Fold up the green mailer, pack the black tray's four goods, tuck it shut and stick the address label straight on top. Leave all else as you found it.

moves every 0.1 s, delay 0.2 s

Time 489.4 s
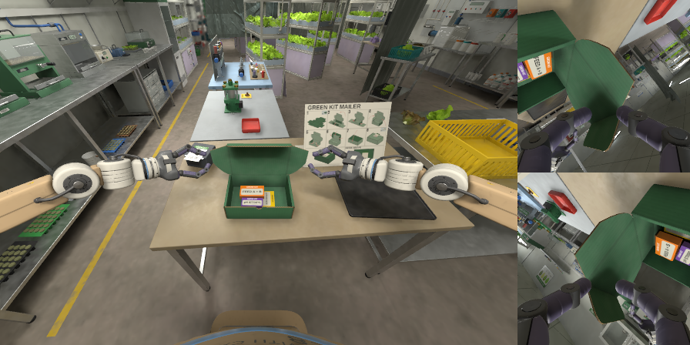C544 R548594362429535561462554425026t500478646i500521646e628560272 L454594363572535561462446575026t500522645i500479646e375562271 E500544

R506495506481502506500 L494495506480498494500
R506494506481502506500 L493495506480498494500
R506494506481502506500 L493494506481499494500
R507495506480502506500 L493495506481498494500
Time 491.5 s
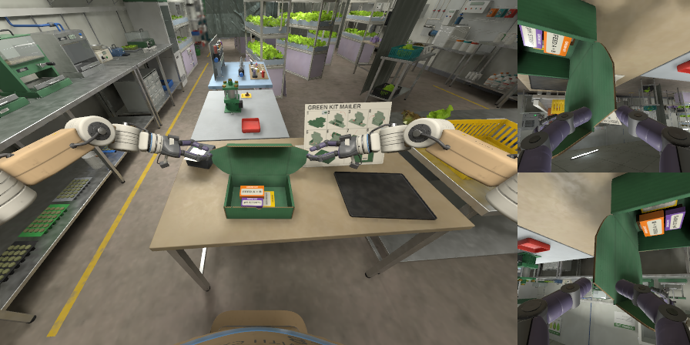C544 R547596375423550540454500411026t500478646i500521646e612552289 L455595375577550540453500588026t500522645i500479646e391552289 E500544

R490504502 L509504502
hold
R500499499
hold
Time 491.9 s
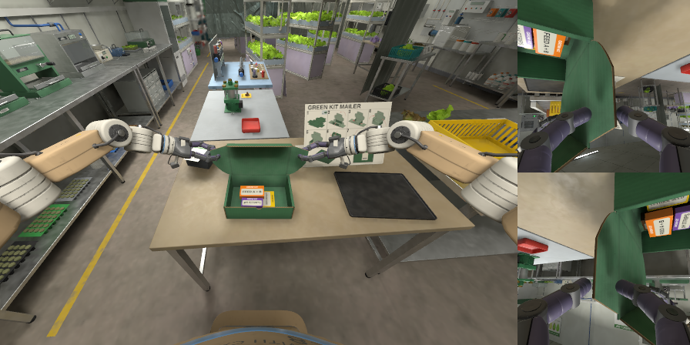C544 R542599378423550540454500411026t500478646i500521646e605553293 L460599378576550541453500588026t500522645i500479646e398553293 E500544

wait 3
R500498497 L501498497
R500497496
hold
L500499497
R499499498
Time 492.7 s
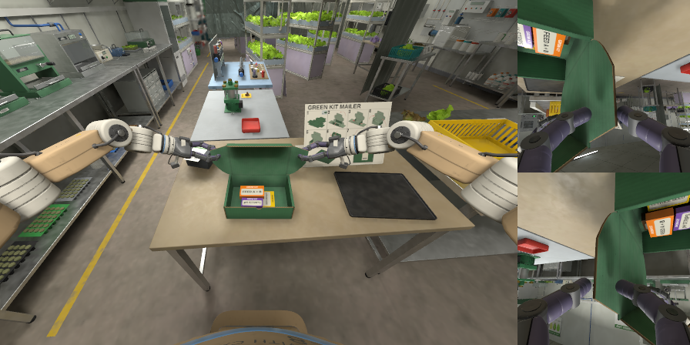C544 R542598378423550540454500411026t500478646i500521646e605553293 L460598378576550541453500588026t500522645i500479646e398553293 E500544

hold
Rt500505500i500495500 Lt500496500i500504500
hold
Rt500505500 Li500504500
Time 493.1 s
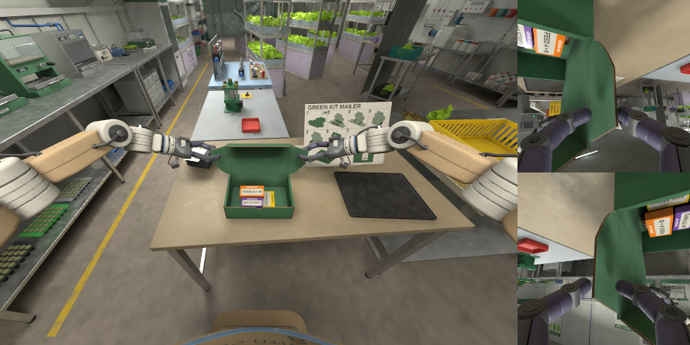C544 R542598378423550540454500411026t500478646i500521646e605553293 L460599378576550541453500588026t500522645i500479646e398554293 E500544

Rt500505500i500495500 Lt500496500i500504500
Rt500505500i500495500 Li500504500
Rt500505500 Lt500497500i500504500
Rt500505500i500495500 Lt500496500i500505500
